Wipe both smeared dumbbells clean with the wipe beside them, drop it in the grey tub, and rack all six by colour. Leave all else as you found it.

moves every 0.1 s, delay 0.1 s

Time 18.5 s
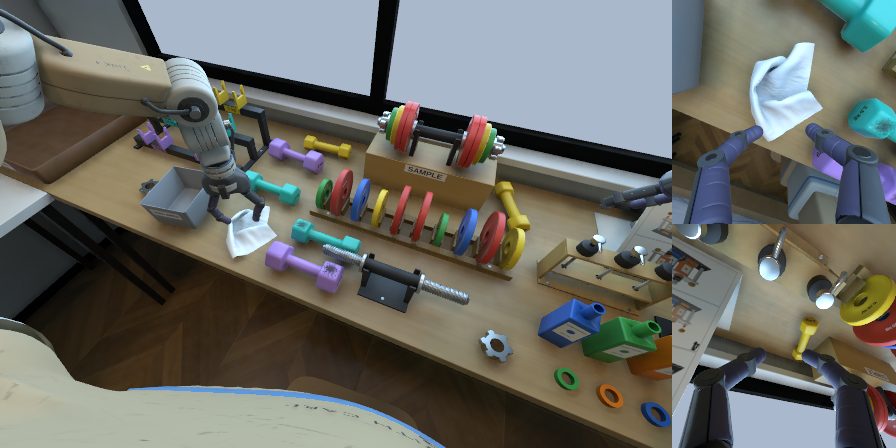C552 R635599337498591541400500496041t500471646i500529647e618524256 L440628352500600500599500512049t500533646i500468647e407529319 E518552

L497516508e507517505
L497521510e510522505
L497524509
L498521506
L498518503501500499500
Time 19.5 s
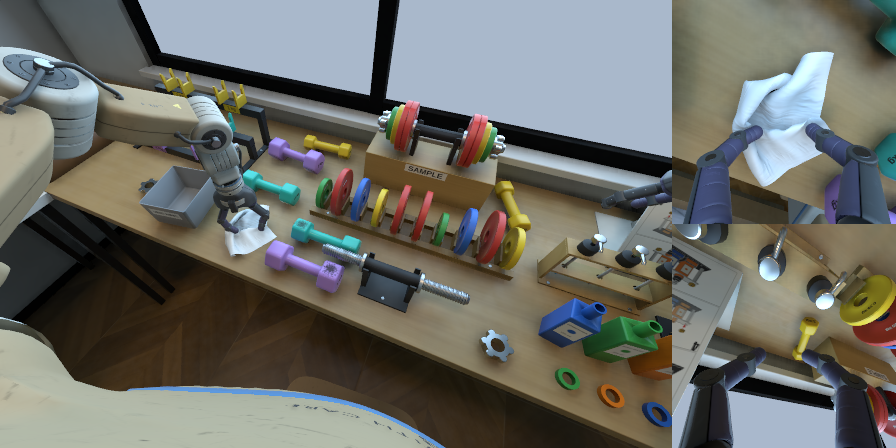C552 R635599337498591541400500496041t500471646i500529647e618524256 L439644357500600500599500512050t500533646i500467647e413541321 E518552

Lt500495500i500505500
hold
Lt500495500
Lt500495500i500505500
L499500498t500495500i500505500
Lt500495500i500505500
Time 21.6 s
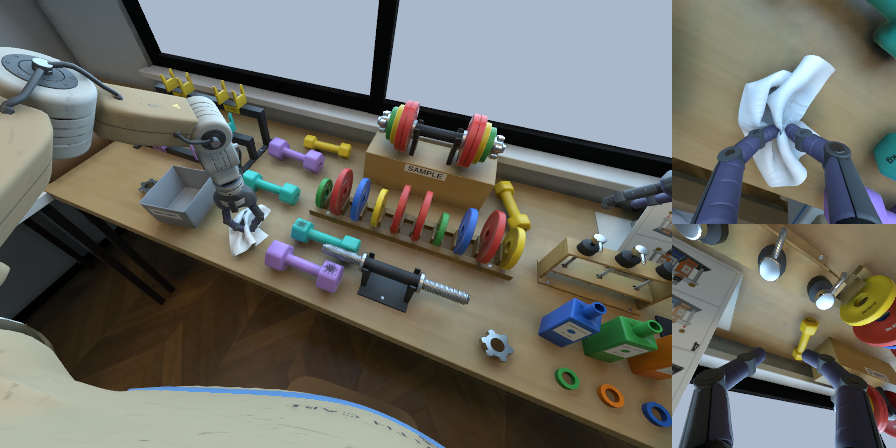C552 R635599337498591541400500496041t500471646i500529647e618524256 L439644358501600500599499512005t500509646i500488647e412541321 E518552

L499500498t500497500
Lt500493497i500511496
Lt500480489i500529484
Lt500470480i500542469
Lt500467477i500546464
Li500546465
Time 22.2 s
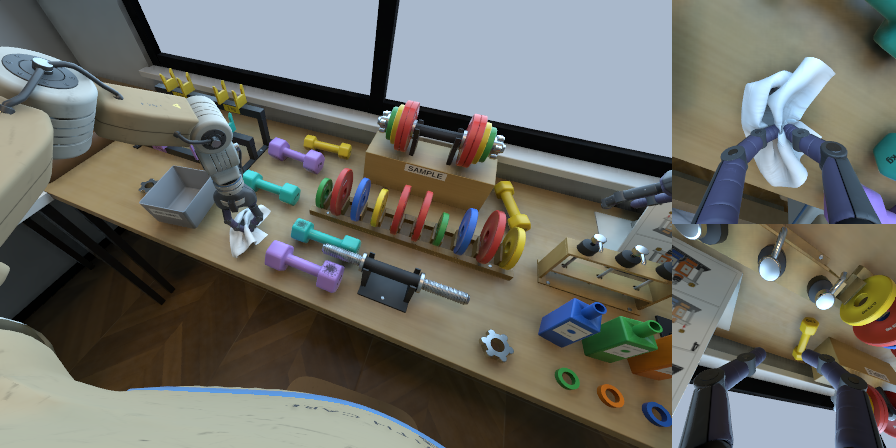C552 R635599337498591541400500496041t500471646i500529647e618524256 L439644358501600500599499512000t500506646i500490647e412541321 E518552

Lt500468478
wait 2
L499489498
L499477498
L500467498
L502463496500499500500
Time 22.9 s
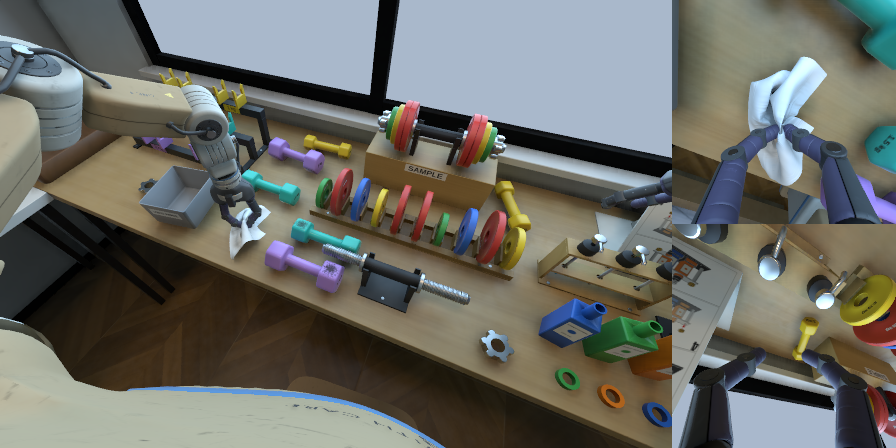C552 R635599337498591541400500496041t500471646i500529647e618524255 L439638357501600500599499512000t500506646i500490647e411538320 E518552

L511460491500495500500
L519457486499491501500
L525457482499489501500
L530457479499487500500
L534462476499486500500e517475500
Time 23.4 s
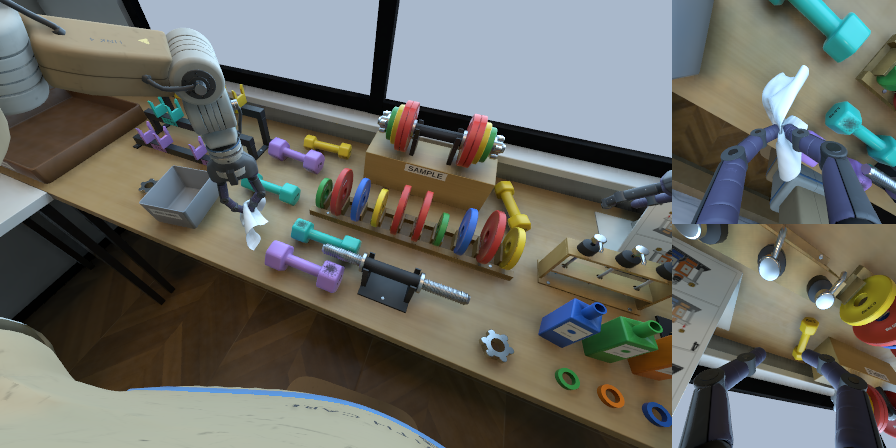C552 R635599337498591541400500496041t500471646i500529647e618524255 L448616351500600501597499526000t500506646i500490647e409526319 E518552

L538470473499486500500e525475501
L543481470499486500500e531478501
L545491469499486500500
L544499469500486500500
L545504468500486500500
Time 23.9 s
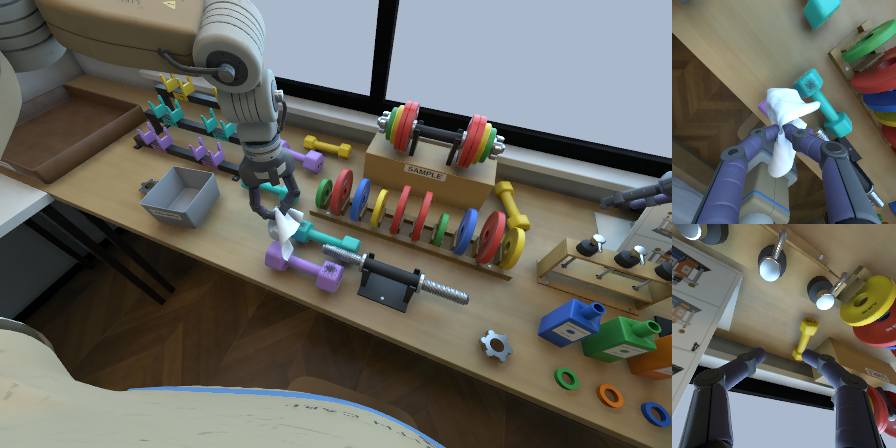C552 R635599337498591541400500496041t500471646i500529647e618524256 L471606336500600501586500550000t500506646i500490647e421515319 E518552

L543509469499487500500
L541512470499487500500
L532510477500490499500
L522507484500493499500
L509503492
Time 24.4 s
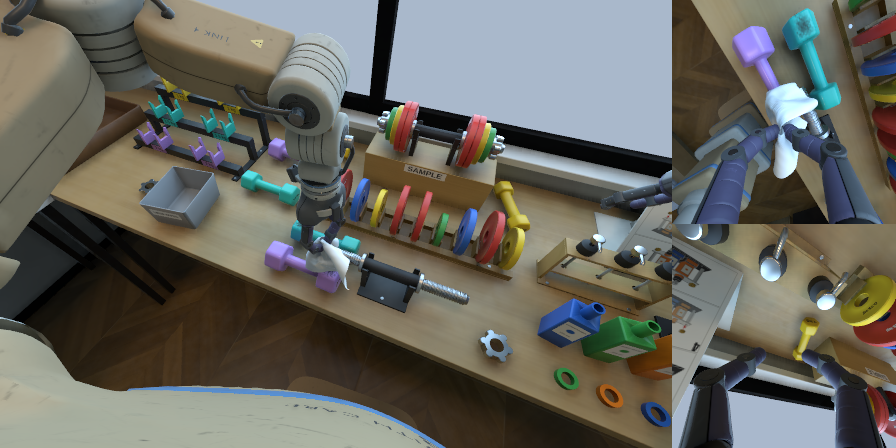C552 R635600337498591541400500496041t500471646i500529647e617524256 L492611322500600500573500568000t500506646i500490647e441520320 E518552

L501500497
hold
hold
hold
hold
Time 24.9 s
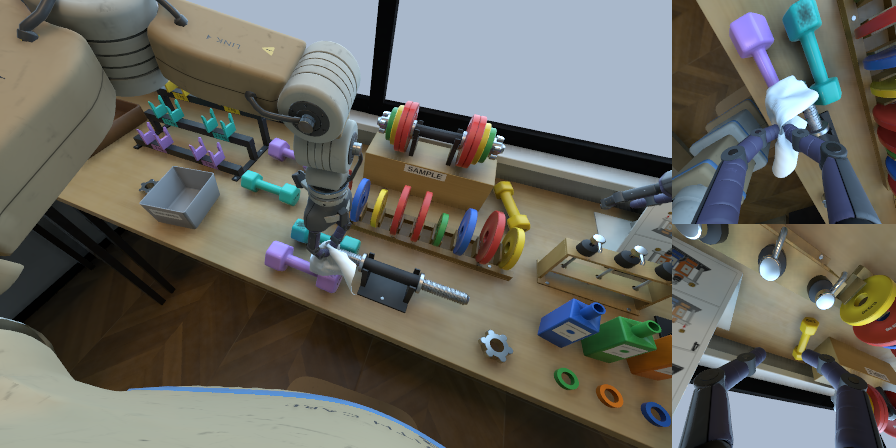C552 R635599337498591541400500496041t500471646i500529647e618524256 L494612321500600500572500569000t500506646i500490647e444521320 E518552

hold
L497499500
hold
hold
hold
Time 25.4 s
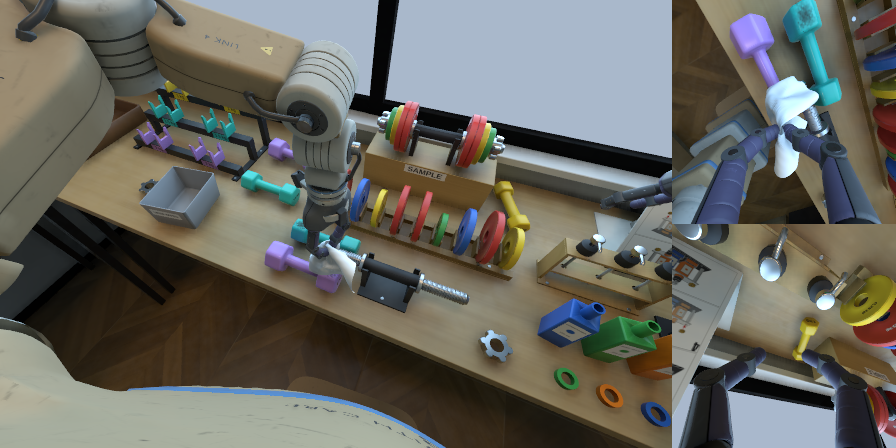C552 R635599337498591541400500496041t500471646i500529647e618524256 L493612321500600500572500569000t500506646i500490647e444521320 E518552

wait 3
L499509499
L499520499
L499527500500499500500
L498529500e507518501
L499523499
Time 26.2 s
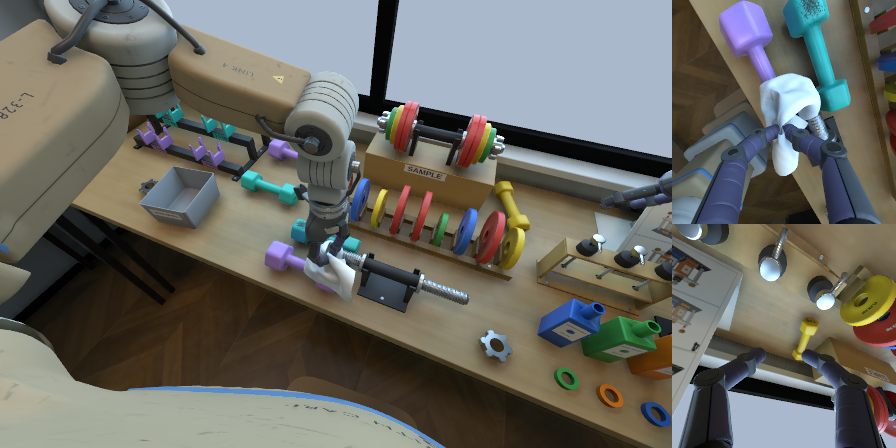C552 R635599337498591541400500496041t500471646i500529647e618524256 L493621321500600499572500570000t500506646i500490647e445527321 E518552

L499516499
L498513499
L500511498
L506506496
L510503494
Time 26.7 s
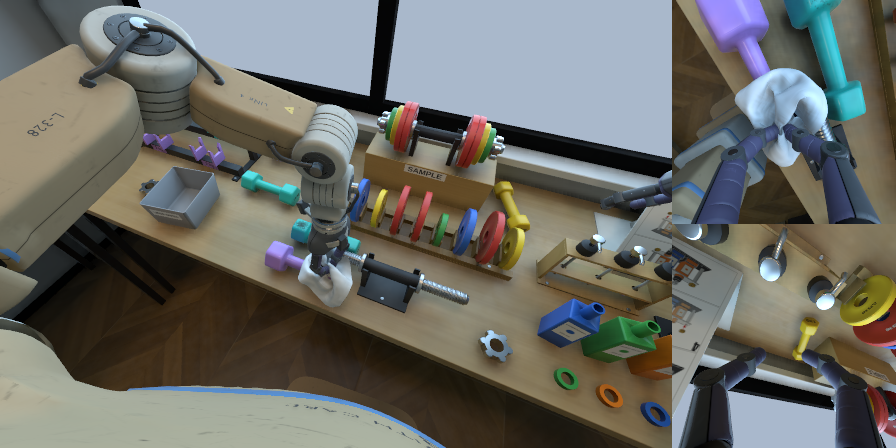C552 R635599337498591541400500496041t500471646i500529647e618524256 L494629321500600500572500570000t500506646i500490647e447533321 E518552

L502503498
L490503503
L482503506
L481503506
R497498499 L493503501
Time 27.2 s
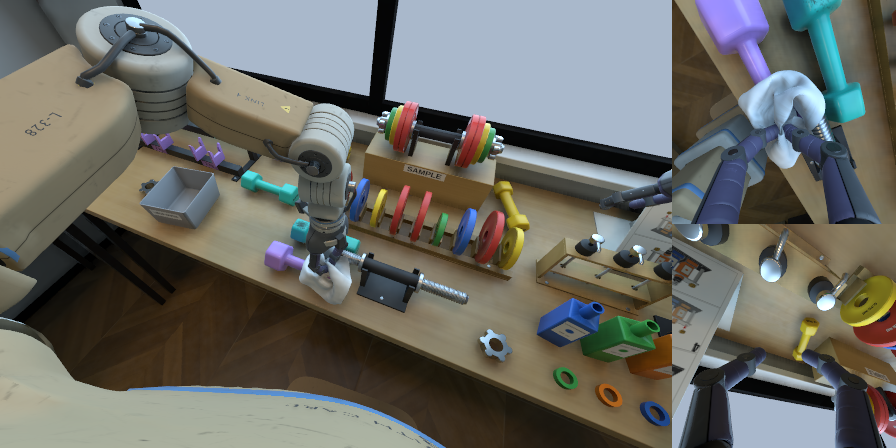C552 R634600338498591541400500496041t500471646i500529647e617524256 L492629322500600500572500570000t500506646i500490647e446533322 E518552

L506503495
L514503491
L514503491
L503503496
L490503502
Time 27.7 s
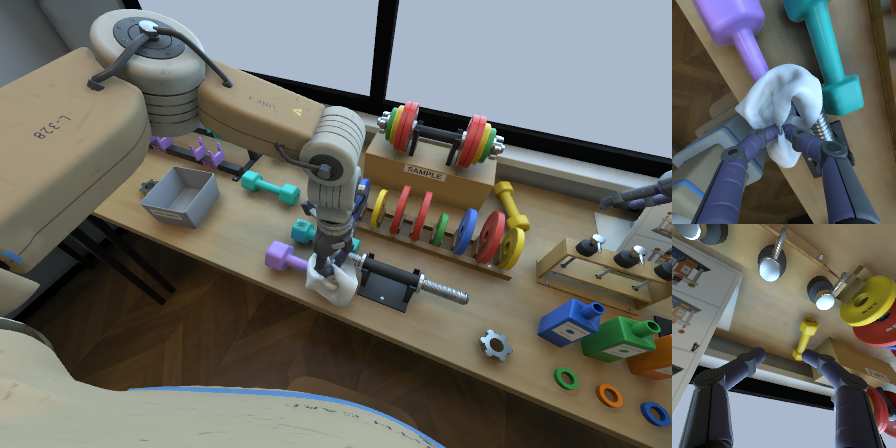C552 R635600337498591541400500496041t500471646i500529647e617524256 L496629320500600500572500570000t500506646i500490647e449533321 E518552

L481503506
L481503506
L493503501
L507503495
L515502491
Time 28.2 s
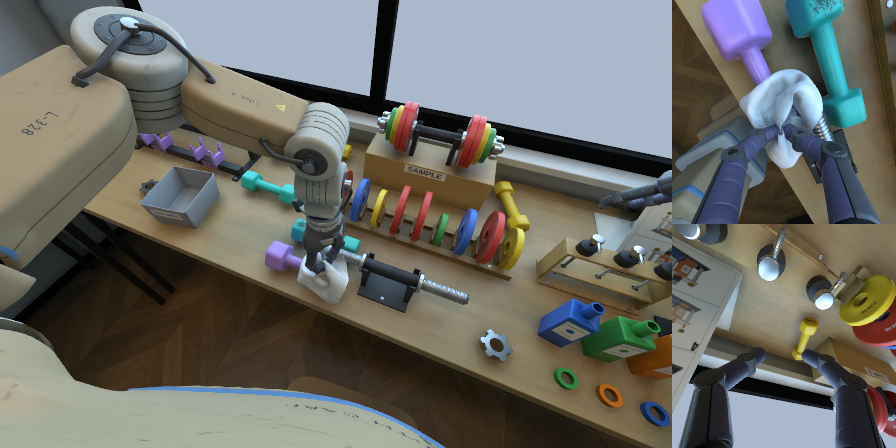C552 R634600338498591541400500496041t500471646i500529647e618524256 L492629322500600500572500570000t500506646i500490647e445533322 E518552

L514503491
L502503496
L489503502
L481503506
L482503506
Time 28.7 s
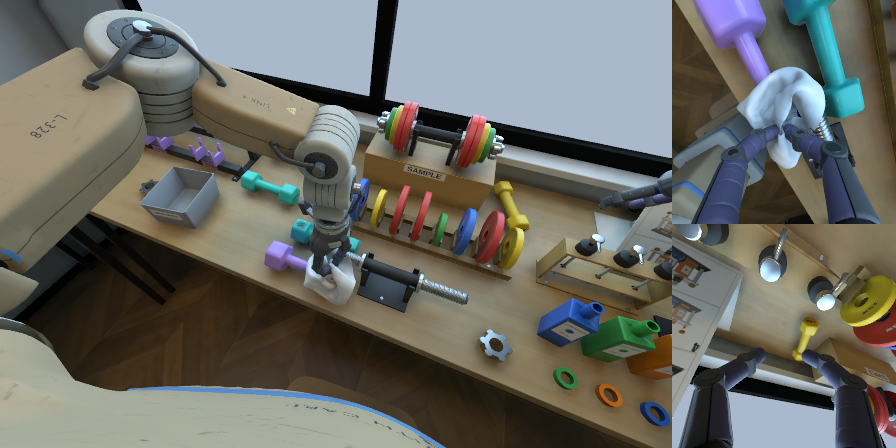C552 R634600338498591541400500496041t500471646i500529647e617524256 L493629322500600500572500570000t500506646i500490647e447533322 E518552

L494503501
L507503495
L514502491
L514503491
L502503496
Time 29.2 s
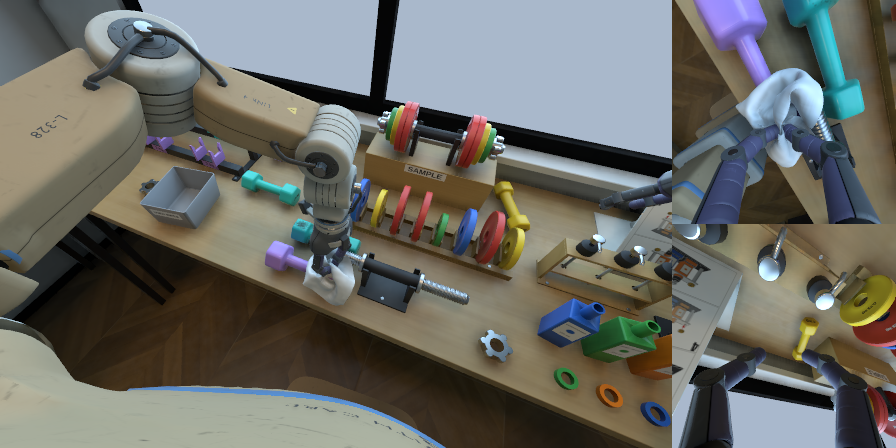C552 R635600337498591541400500496041t500471646i500529647e617524256 L495629321500600500572500570000t500506646i500490647e448533321 E518552

L489503502e493499502
L481503506
L482503506
R498498499 L494503501
L506503495
